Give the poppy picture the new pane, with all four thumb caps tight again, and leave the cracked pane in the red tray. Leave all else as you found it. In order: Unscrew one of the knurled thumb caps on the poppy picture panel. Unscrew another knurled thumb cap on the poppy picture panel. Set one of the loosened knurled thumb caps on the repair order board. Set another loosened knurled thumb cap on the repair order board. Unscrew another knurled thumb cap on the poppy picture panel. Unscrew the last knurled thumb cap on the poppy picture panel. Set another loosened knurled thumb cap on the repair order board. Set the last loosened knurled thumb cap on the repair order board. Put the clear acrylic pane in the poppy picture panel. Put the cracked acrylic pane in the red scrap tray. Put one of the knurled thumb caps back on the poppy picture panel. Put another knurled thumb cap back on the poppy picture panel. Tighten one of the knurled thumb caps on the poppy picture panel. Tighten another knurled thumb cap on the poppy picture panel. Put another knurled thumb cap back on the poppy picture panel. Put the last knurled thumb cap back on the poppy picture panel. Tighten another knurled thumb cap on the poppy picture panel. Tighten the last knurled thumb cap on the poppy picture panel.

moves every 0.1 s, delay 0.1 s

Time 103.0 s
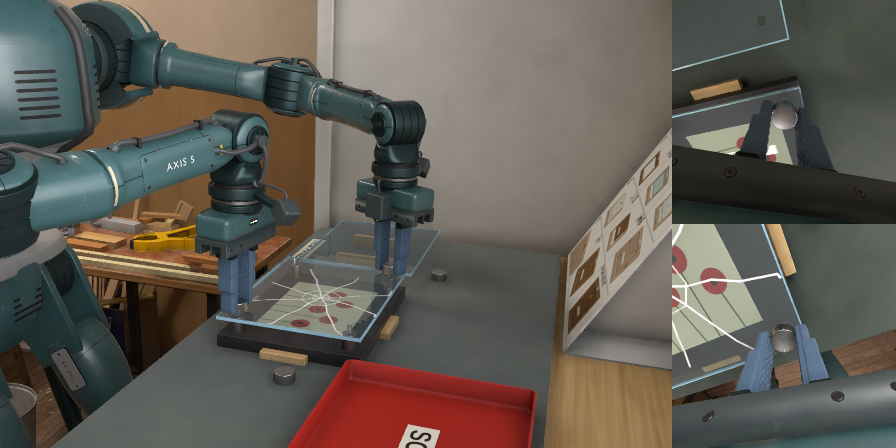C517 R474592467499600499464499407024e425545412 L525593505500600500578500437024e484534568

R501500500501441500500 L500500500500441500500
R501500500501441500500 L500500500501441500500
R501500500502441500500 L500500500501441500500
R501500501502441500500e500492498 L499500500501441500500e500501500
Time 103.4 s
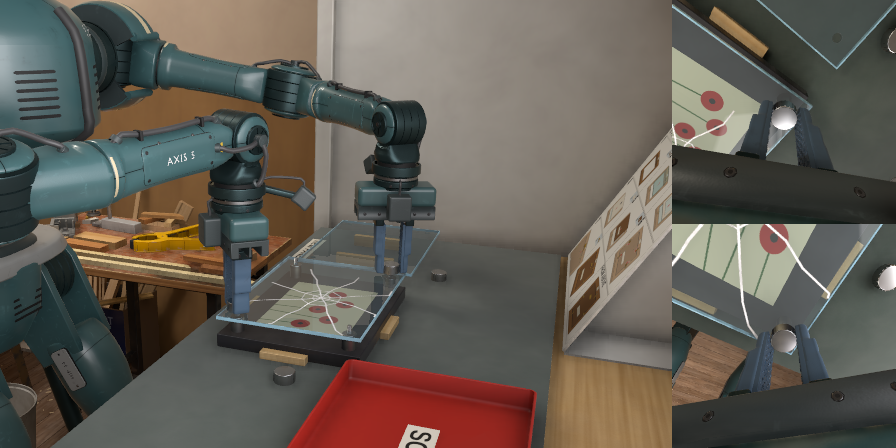C517 R474592467500600499550499413024e425541411 L525593505500600500598500521024e484536568

R501500501501440500500 L499500500501440499500
R500500501501441500500 L499500500501441499500
R500500501501441500500 L499500500500441500500
R500500501501441500500 L499500500500442500500e500501501
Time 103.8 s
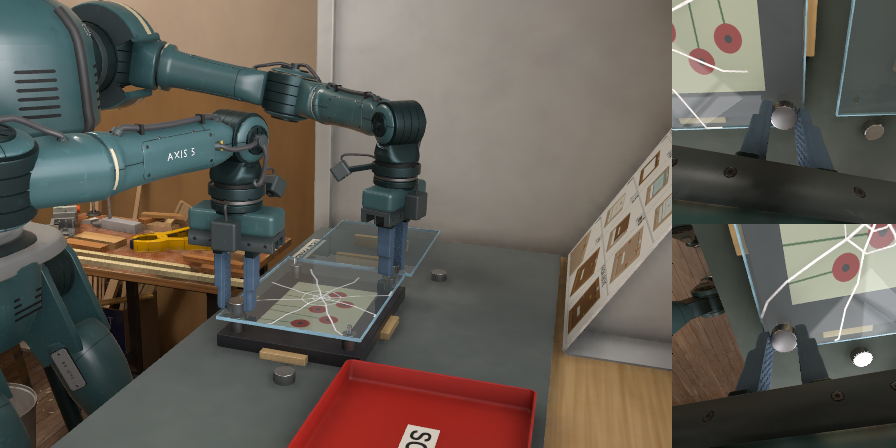C517 R474592467500600499600500495024e426538410 L525593505500600500535500594023e484537568

R500500501501441500500 L499500500501442500500
R500500501502441500500e501493499 L499500500501441500500
R500500501501441500500 L499500499501441500500
R500500500501441500500 L500500499500441500500
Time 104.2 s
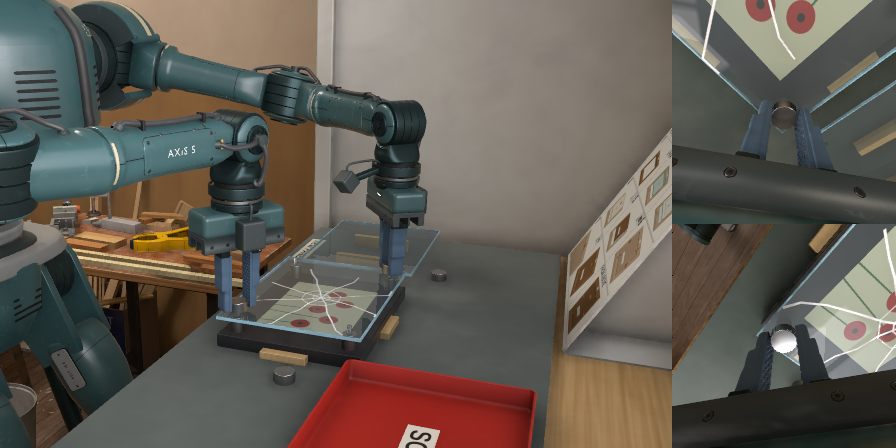C517 R474592467500600500567500574024e426535410 L525593505500600500450500587023e483538568

R500500500501441500500 L500500499500441499500e499502500
R500500500501441500500 L500500500500441499500
R500500500501445499500 L499500500500445499500
R500498500501466500500 L500498500500466500500
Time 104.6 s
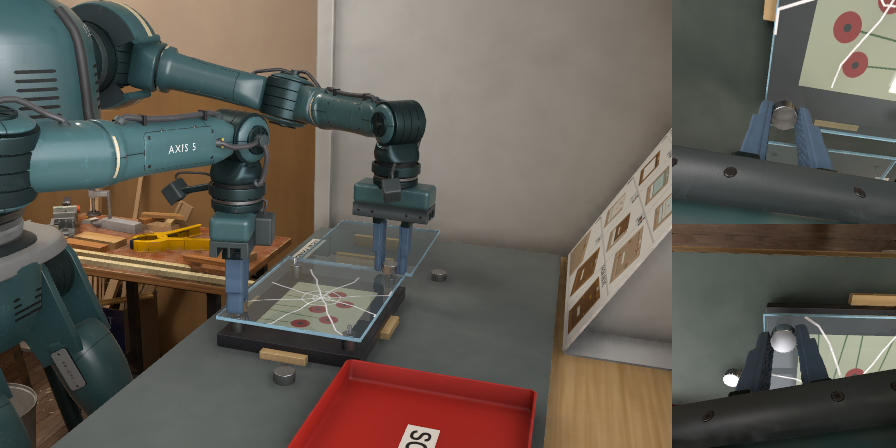C517 R474592467500600500485500599024e426534410 L525593505500600500401500516023e483540568

R500496500500488500500 L500496499
R500495500 L500494499
R500495500 L500494500500500500500
R500496500
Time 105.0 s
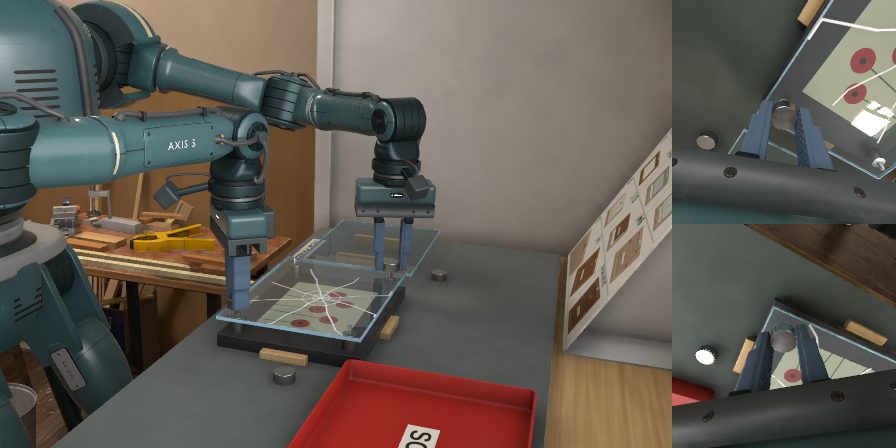C517 R474591467500600500465500594024e426533410 L525591505500600500400500496023e483540568

hold
hold
hold
R500498500500509500500 L500498500500505500500
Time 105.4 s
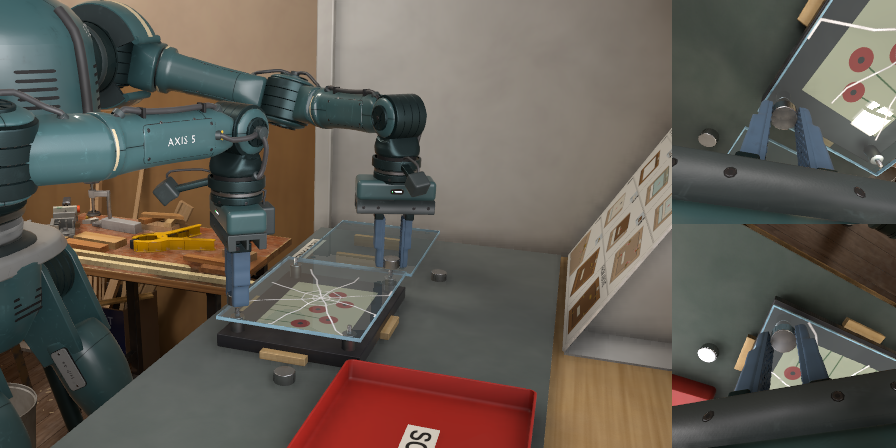C517 R474590468500600500466500594024e426533410 L525591505500600500400500496023e483540568

R500497499500520500500e499497498 L501496501500510500500
R500495497500535500500 L502494502500517500500
R501494495500547500500 L504494503500524500500e502492501
R501496492499552501500 L507495504500526500500
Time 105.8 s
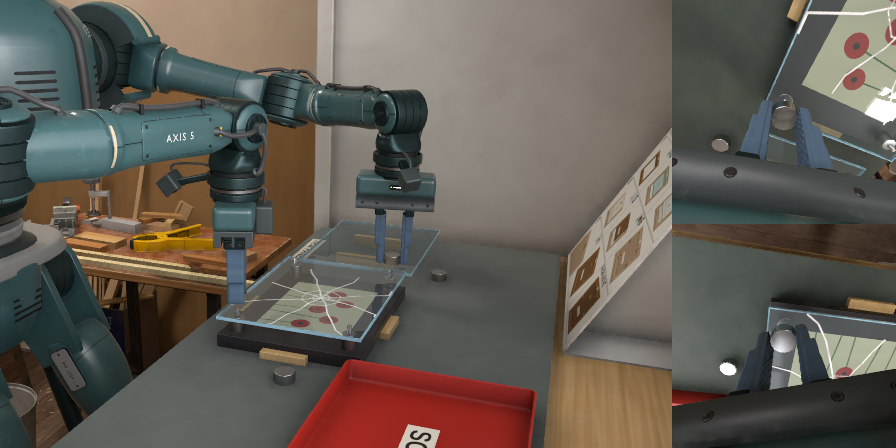C517 R474588467500600500505500600024e426532409 L526589505500600500401500516023e483539568

R501498489499554501500 L509497505500527500500
R502499486499555500500 L510499506500528500500
R502500484499555500500e492499492 L513499507500527500500
R501500482500554500500 L514500508499527500500
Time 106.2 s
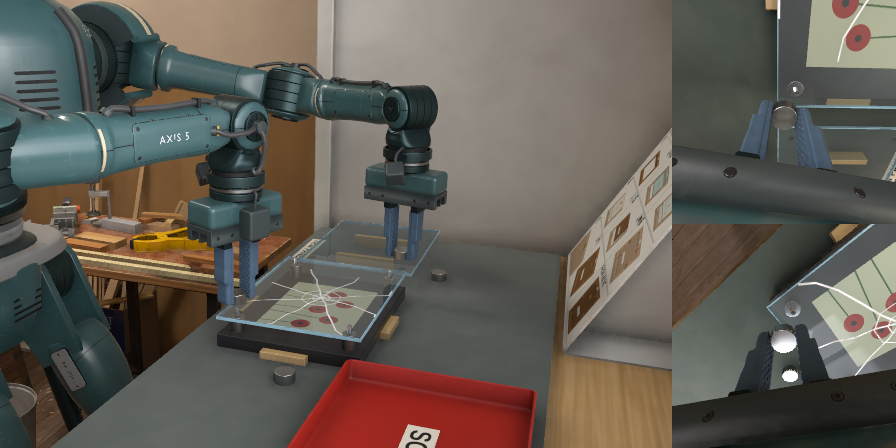C517 R474587461500600500576500565024e424533407 L530588508500600500416500555023e484536568

R502500482500554500500 L514500508499527500500
R502500482499555501500 L515500509500528500500
R502500483499555501500 L514500508500528500500
R501504484499554500500e492502494 L512504507500528500500
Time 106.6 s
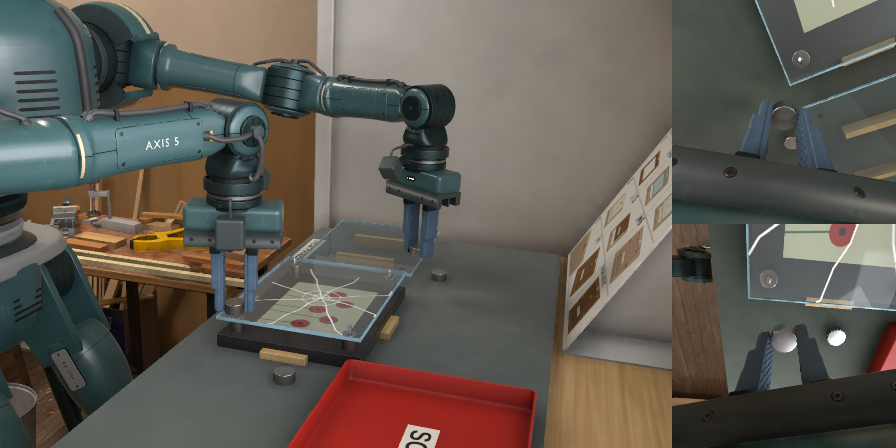C517 R475587454500600500599500489024e420534404 L537588511500600500445500584023e484535566

R501508487499554500500e493503495 L511509506500527500500
R501513490499555500500e494507497 L509514505500528500500
R501518493500555500500e496509499 L506518504500528500500
R500521495500555500500 L504521503500527500500
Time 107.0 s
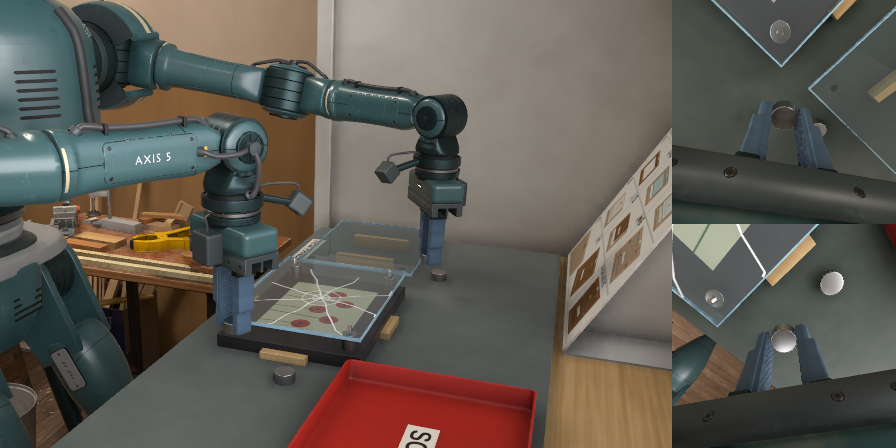C517 R475593448500600500551500414024e416537402 L541593514500600500489500599023e483535562

R500521497499553500500 L502522501500527500500
R500519499499549500500 L501520500500525500500
R500518501500543500500 L500518500500521500500
R500514501500527500500 L499514500500513500500
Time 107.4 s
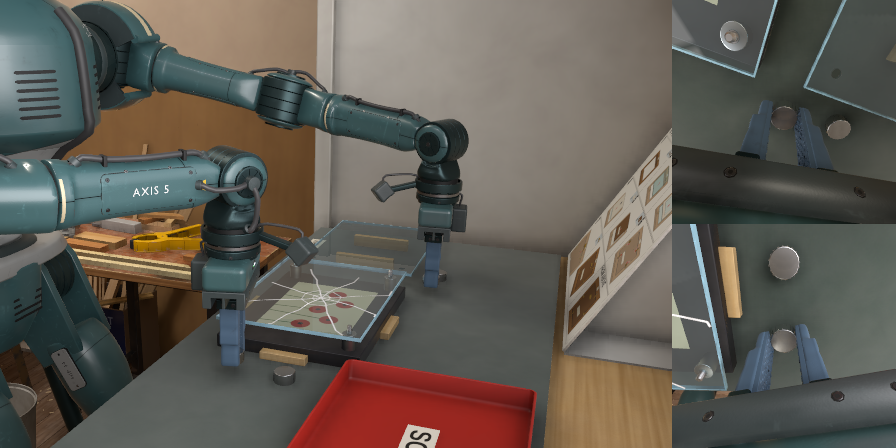C517 R475602447500600500480500402024e415543403 L542603514500600500525500597023e482539559

R500509500500512500500 L500509500500506499500
R500504500500504500500 L500504500
L500502500500501500500
hold
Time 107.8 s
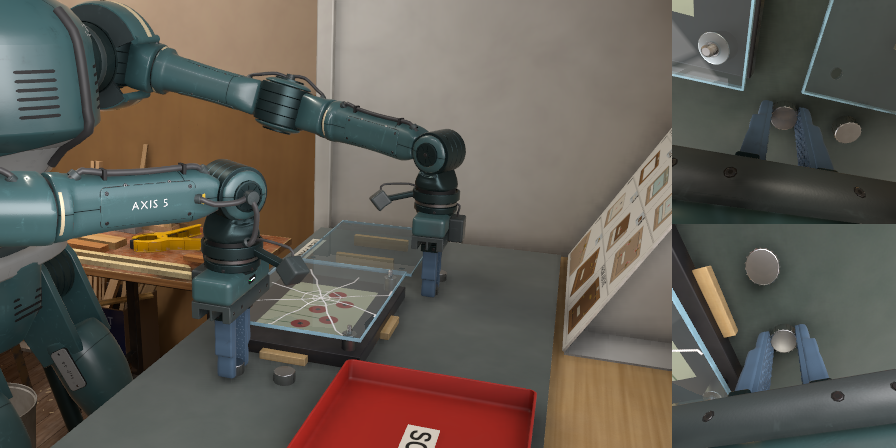C517 R475604447500600500469500405024e415544403 L542604514501600500531500595023e482540559

hold
R500502500500500500510 L500502500500500500510
R500502500500500500508 L500502500500499500508
hold
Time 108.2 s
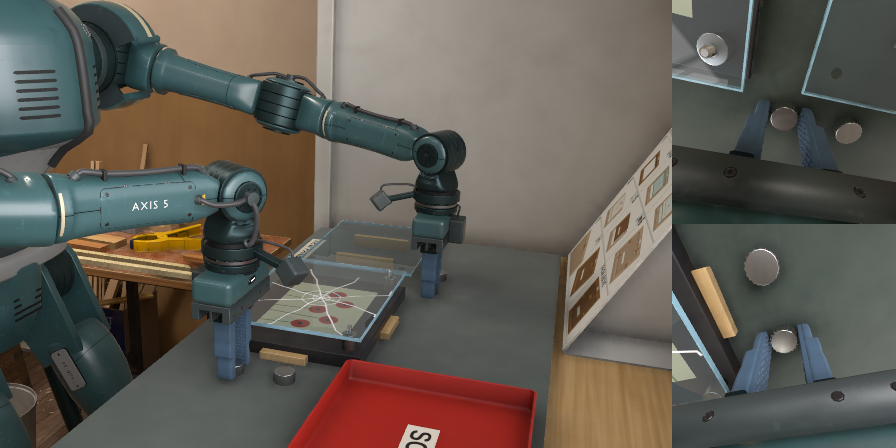C517 R475604447500600500468500405032e415544403 L542605514500600500531500595033e482540559

hold
R500499500
R500495500 L500499500
R500490500500499500500 L500495500500501500500
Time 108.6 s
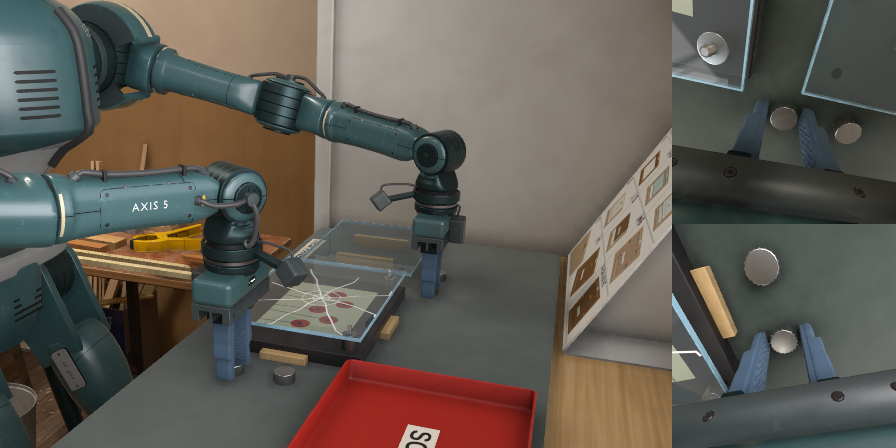C517 R475604447500600500469500405032e415544403 L542605514500600500531500595031e482540559

R500483500500494500500 L500487500500502500500
R499477500500486500500 L499480501500504500500
R497475501500471500500 L497475501500512500500e504485513
R496477501500459500500 L495472503500520500500e504485517
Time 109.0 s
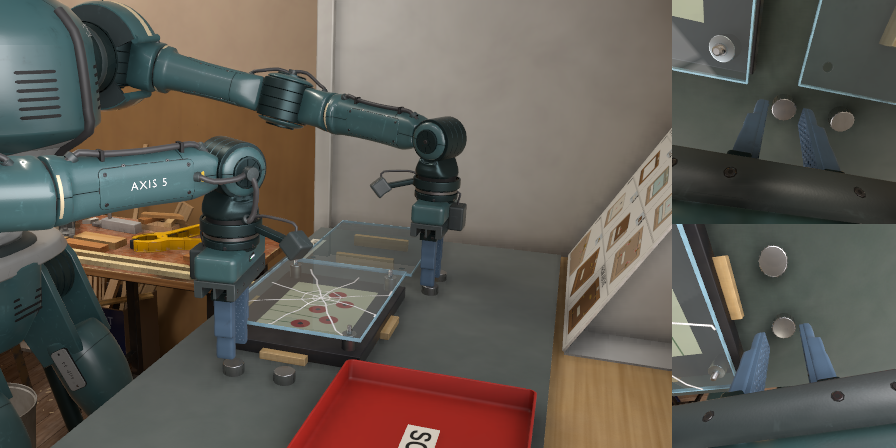C517 R475594448500600500492500400032e415540402 L541597514500600500540500592031e483536563

R495480503500451498500 L490473507501528498500e503489528
R495484506499449496500 L484478512503534495500e501493539
R495488512497451493500 L479486518504536491500e498495549
R496493517497453489500 L476492523505535489500
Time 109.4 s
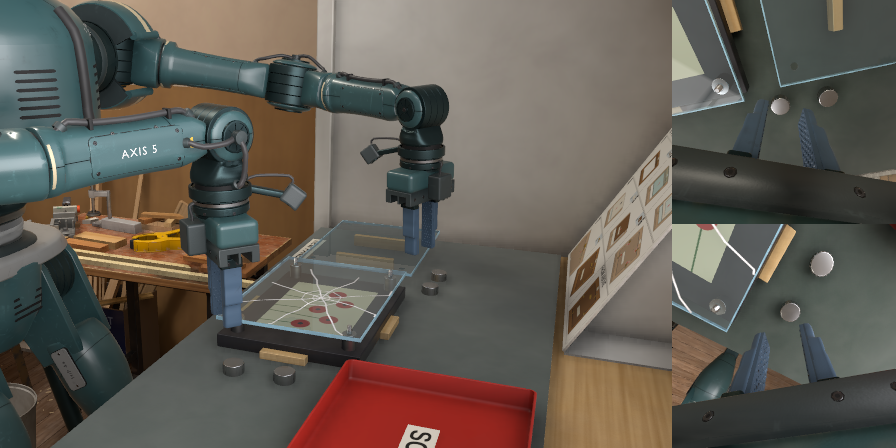C517 R473587450505600499554497416032e414536400 L536588518507600502573494568031e484533573

R496495521497452486500e493496494 L473496525505535487500
R495496523497451484500e491495493 L470496526505537486500
R494496526497451483500 L468496526505537485500
R494496527497451483500 L469497525505536485500
